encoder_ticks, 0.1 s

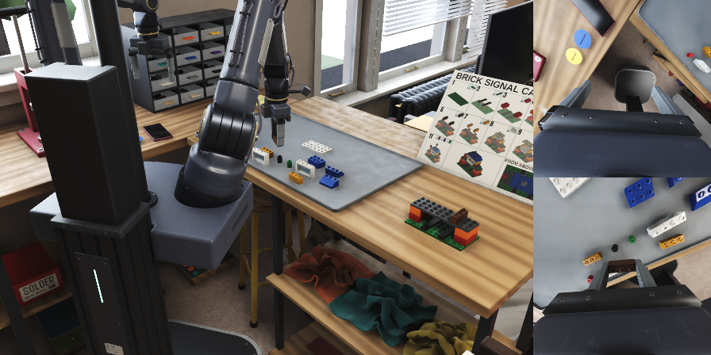R joints -20 34 -24 109 -11 39 64, 437 -208 97, 0 0 -100, -83 -56 0, 46. L joints -20 17 -9 98 -18 71 19, 433 187 268, 0 0 -100, 0 -100 0, 110. Torso joints 528. Base. Camera -863 -585 700, 84 27 -48, 29 -96 -3
1825,2439,1778,3291,1926,2490,2773,46,1819,2240,1950,3159,1842,2855,2259,110,528,0,0,2048

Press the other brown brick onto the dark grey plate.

1865,2382,1727,3336,1925,2477,2781,36,1819,2240,1950,3159,1841,2855,2260,110,528,0,0,2048
